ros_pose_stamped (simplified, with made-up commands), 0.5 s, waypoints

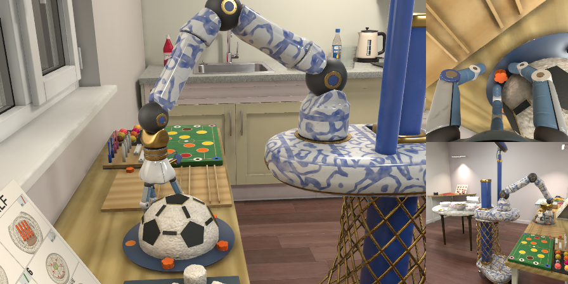R 525 161 27, 0 0 -100, -46 89 0, 47, tips 0 -32 147, 28 16 147, -27 16 147. Base. Camera 405 1156 536, -2 -95 -31, -100 3 -2
pose: {position: {x: 0.5249, y: 0.1613, z: 0.0267}, orientation: {x: -0.236, y: 0.972, z: 0.000, w: 0.002}}
gripper: {position: 0.0472}
thumb: {thumb_x: 0.0000, thumb_y: -0.0316, thumb_z: 0.1466}
index: {index_x: 0.0276, index_y: 0.0157, index_z: 0.1469}
middle: {middle_x: -0.0271, middle_y: 0.0158, middle_z: 0.1467}
base: {forward: 0.0000, left: 0.0000, turn_left: 0.000}

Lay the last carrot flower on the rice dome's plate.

pose: {position: {x: 0.5271, y: 0.1547, z: 0.0414}, orientation: {x: -0.236, y: 0.972, z: 0.000, w: 0.002}}
gripper: {position: 0.0476}
thumb: {thumb_x: 0.0000, thumb_y: -0.0318, thumb_z: 0.1466}
index: {index_x: 0.0279, index_y: 0.0159, index_z: 0.1468}
middle: {middle_x: -0.0273, middle_y: 0.0161, middle_z: 0.1467}
